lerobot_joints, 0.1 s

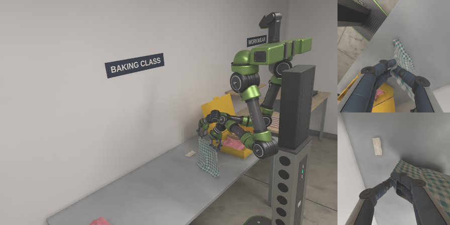R joints -41 9 95 -33 -55 -136, 542 99 248, 29 11 -95, -95 -8 -30, 0, tips 0 -3 145, 12 2 147, -12 6 147. L joints -19 -31 135 -29 -76 -118, 328 177 246, 10 -15 -98, 77 64 -2, 0, tips 0 5 145, 12 -3 147, -12 -2 147. Torso joints 819. Base. Camera -569 1332 1040, 73 -61 -32, -66 -74 -10
{"right_j1.pos": -41.3, "right_j2.pos": 9.1, "right_j3.pos": 94.5, "right_j4.pos": -33.0, "right_j5.pos": -55.5, "right_j6.pos": -135.8, "right_grip.pos": 0, "right_thumb_x.pos": 0.0, "right_thumb_y.pos": -2.7, "right_thumb_z.pos": 145.3, "right_index_x.pos": 11.5, "right_index_y.pos": 1.9, "right_index_z.pos": 146.6, "right_middle_x.pos": -11.5, "right_middle_y.pos": 5.6, "right_middle_z.pos": 147.3, "left_j1.pos": -18.7, "left_j2.pos": -31.1, "left_j3.pos": 135.3, "left_j4.pos": -28.8, "left_j5.pos": -76.1, "left_j6.pos": -117.5, "left_grip.pos": 0, "left_thumb_x.pos": 0.0, "left_thumb_y.pos": 4.5, "left_thumb_z.pos": 144.7, "left_index_x.pos": 11.5, "left_index_y.pos": -3.0, "left_index_z.pos": 146.8, "left_middle_x.pos": -11.5, "left_middle_y.pos": -2.4, "left_middle_z.pos": 147.1, "t1.pos": 818.6, "forward.pos": 0.0, "left.pos": 0.0, "turn_left.pos": 0.0}

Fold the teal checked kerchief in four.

{"right_j1.pos": -40.0, "right_j2.pos": 6.5, "right_j3.pos": 96.2, "right_j4.pos": -32.4, "right_j5.pos": -54.0, "right_j6.pos": -136.4, "right_grip.pos": 0, "right_thumb_x.pos": 0.0, "right_thumb_y.pos": 20.8, "right_thumb_z.pos": 130.6, "right_index_x.pos": 11.5, "right_index_y.pos": -17.3, "right_index_z.pos": 135.9, "right_middle_x.pos": -11.5, "right_middle_y.pos": -13.6, "right_middle_z.pos": 137.4, "left_j1.pos": -24.6, "left_j2.pos": -31.3, "left_j3.pos": 134.0, "left_j4.pos": -31.4, "left_j5.pos": -77.6, "left_j6.pos": -111.7, "left_grip.pos": 0, "left_thumb_x.pos": 0.0, "left_thumb_y.pos": -18.4, "left_thumb_z.pos": 131.0, "left_index_x.pos": 11.5, "left_index_y.pos": 16.6, "left_index_z.pos": 136.2, "left_middle_x.pos": -11.5, "left_middle_y.pos": 17.0, "left_middle_z.pos": 136.1, "t1.pos": 818.6, "forward.pos": 0.1, "left.pos": -0.2, "turn_left.pos": 0.0}
